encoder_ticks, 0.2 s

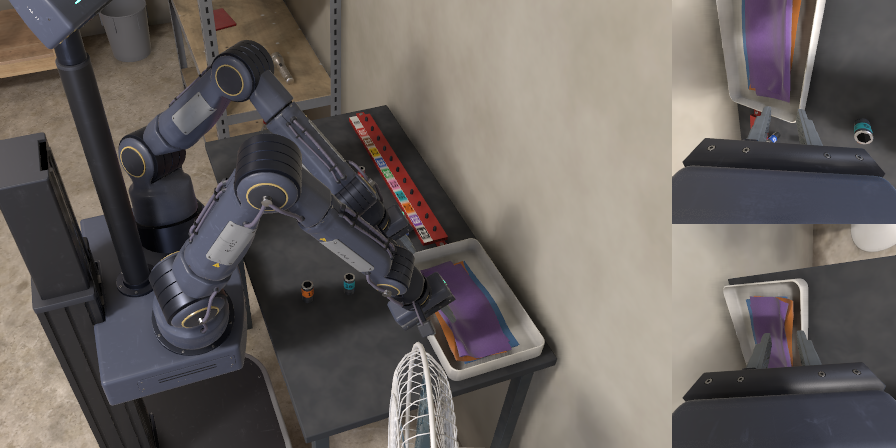R joints -9 26 -30 112 19 11 52, 511 -321 112, 50 0 -87, -87 1 -50, 36. L joints -48 57 -7 87 -50 38 -10, 511 -128 110, 49 0 -87, -87 0 -49, 36. Torso joints 504. Base. Camera 44 -1061 1225, 23 67 -70, 94 -33 0
1945,2342,1702,3327,2267,2171,2644,36,1498,2697,1969,3033,1482,2484,1934,36,504,0,0,2048

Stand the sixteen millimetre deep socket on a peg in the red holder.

1830,2344,1591,3313,2231,2247,2709,40,1527,2665,2007,3033,1520,2527,1877,40,504,0,0,2048
